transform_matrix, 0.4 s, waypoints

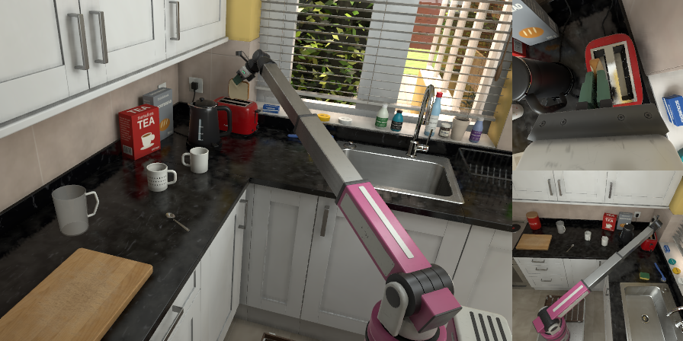R 829 -990 286, 69 -12 -72, -17 -99 0, 4. Camera 200 1023 822, 21 -87 -45, -96 -27 6
matrix: 0.708 -0.166 0.687 0.829 -0.117 -0.986 -0.118 -0.990 0.697 0.003 -0.717 0.286; gripper: 0.004

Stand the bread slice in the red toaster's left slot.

matrix: 0.702 -0.202 0.682 0.861 -0.146 -0.979 -0.140 -0.994 0.697 -0.001 -0.717 0.260; gripper: 0.006
